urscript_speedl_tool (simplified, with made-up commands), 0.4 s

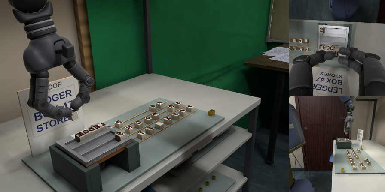R -182 256 573, 19 98 -3, -69 11 -72, 9, tips 0 -17 158, 15 15 160, -15 14 160. Base. Camera 421, -2 37 93, 100 5 0

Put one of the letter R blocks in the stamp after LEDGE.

speedl(in_tool([-0.015, 0.027, 0.104, 0.00, 0.02, 0.00]), a=5)
rq_move(255)
set_thumb([0.000, 0.000, 0.000])
set_index([0.000, 0.000, 0.000])
set_middle([0.000, 0.000, 0.000])
set_base([0.000, 0.000, 0.000])
